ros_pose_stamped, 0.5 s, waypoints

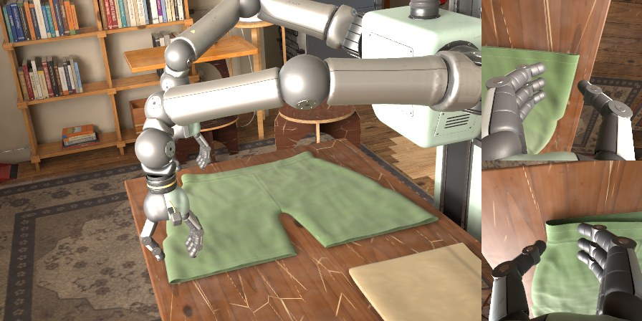R 571 -318 841, -5 0 -100, -100 -1 5, 45, tips 0 -32 145, 23 31 147, 0 31 147, -23 31 147. L 688 106 842, -4 1 -100, 100 0 -4, 46, tips 0 33 145, 23 -31 146, 0 -31 146, -23 -31 146. Base. Camera 799 1172 1509, -22 -88 -41, -96 28 -8
right_pose: {position: {x: 0.5714, y: -0.3178, z: 0.8406}, orientation: {x: 0.709, y: -0.704, z: -0.018, w: 0.016}}
right_gripper: {position: 0.0454}
right_thumb: {thumb_x: 0.0000, thumb_y: -0.0324, thumb_z: 0.1449}
right_index: {index_x: 0.0230, index_y: 0.0307, index_z: 0.1468}
right_middle: {middle_x: 0.0000, middle_y: 0.0307, middle_z: 0.1468}
right_ring: {ring_x: -0.0230, ring_y: 0.0307, ring_z: 0.1468}
left_pose: {position: {x: 0.6882, y: 0.1063, z: 0.8423}, orientation: {x: -0.705, y: -0.708, z: 0.012, w: 0.019}}
left_gripper: {position: 0.0461}
left_thumb: {thumb_x: 0.0000, thumb_y: 0.0327, thumb_z: 0.1446}
left_index: {index_x: 0.0230, index_y: -0.0311, index_z: 0.1461}
left_middle: {middle_x: 0.0000, middle_y: -0.0311, middle_z: 0.1461}
left_ring: {ring_x: -0.0230, ring_y: -0.0311, ring_z: 0.1461}
base: {forward: 0.0000, left: 0.0000, turn_left: 0.000}

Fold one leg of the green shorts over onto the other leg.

right_pose: {position: {x: 0.5738, y: -0.3150, z: 0.8238}, orientation: {x: 0.709, y: -0.704, z: -0.018, w: 0.016}}
right_gripper: {position: 0.0451}
right_thumb: {thumb_x: 0.0000, thumb_y: -0.0322, thumb_z: 0.1453}
right_index: {index_x: 0.0230, index_y: 0.0308, index_z: 0.1469}
right_middle: {middle_x: 0.0000, middle_y: 0.0308, middle_z: 0.1469}
right_ring: {ring_x: -0.0230, ring_y: 0.0308, ring_z: 0.1469}
left_pose: {position: {x: 0.6891, y: 0.1054, z: 0.8252}, orientation: {x: -0.705, y: -0.708, z: 0.013, w: 0.019}}
left_thumb: {thumb_x: 0.0000, thumb_y: 0.0334, thumb_z: 0.1451}
left_index: {index_x: 0.0230, index_y: -0.0313, index_z: 0.1461}
left_middle: {middle_x: 0.0000, middle_y: -0.0313, middle_z: 0.1461}
left_ring: {ring_x: -0.0230, ring_y: -0.0313, ring_z: 0.1461}
base: {forward: 0.0001, left: -0.0001, turn_left: 0.000}
